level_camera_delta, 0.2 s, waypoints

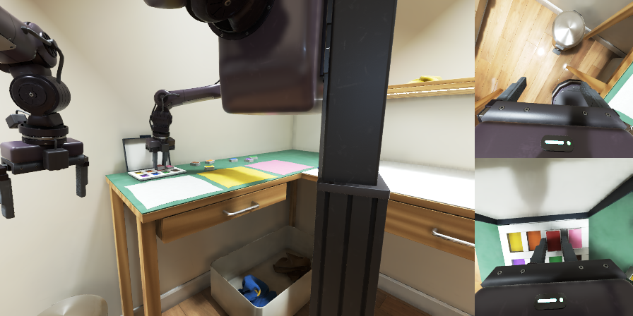R -344 195 943, -18 96 20, 72 -1 69, 29. L -381 160 420, -16 98 8, 44 0 90, 110. Base. Camera 1031, 0 17 99, 100 0 0

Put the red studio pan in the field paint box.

R500503500500500500494 L500500500500500500500 B500500500
